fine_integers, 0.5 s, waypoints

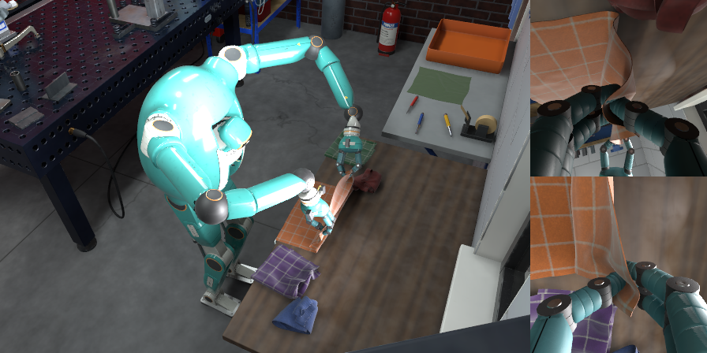R 528 -136 894, 29 10 -95, 96 0 29, 0, tips 0 -2 142, 12 5 145, -12 6 145. L 522 153 876, 20 -71 -67, 96 0 28, 0, tips 0 1 141, 12 -5 145, -12 -6 146. Base. Camera 800 -1060 2078, -33 63 -70, 91 42 -4
52800,-13634,89369,20868,21171,4227,0,0,-225,14207,1151,504,14535,-1151,615,14495,52224,15288,87623,17586,15630,-4544,0,0,75,14139,1152,-459,14466,-1151,-618,14570,0,0,0

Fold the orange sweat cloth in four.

53904,-13622,89414,21150,21408,3805,0,0,1375,13307,1152,-988,13743,-1152,-847,13774,53048,15337,87640,17598,15928,-4994,0,0,-1358,13228,1151,806,13838,-1152,972,13758,-5,1,0
